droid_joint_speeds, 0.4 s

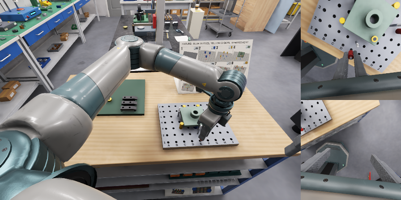R joints 103 55 -84 129 -74 98 -105, 453 -262 223, 0 0 -100, 0 -100 0, 128. L joints 88 19 -92 114 -93 88 -12, 491 6 76, 0 0 -100, 96 -29 0, 16. Torso joints 719. Base. Head 31 45. Camera 126 40 576, 60 36 -71, 51 -86 0

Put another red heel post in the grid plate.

[0.00, 0.00, 0.00, 0.00, 0.00, 0.00, 0.00, 0.00, 0.00, 0.02, 0.00, 0.01, -0.01, 0.00, -0.01, 1.00, 0.000, 0.000, 0.000, 0.000, 0.00, 0.00]
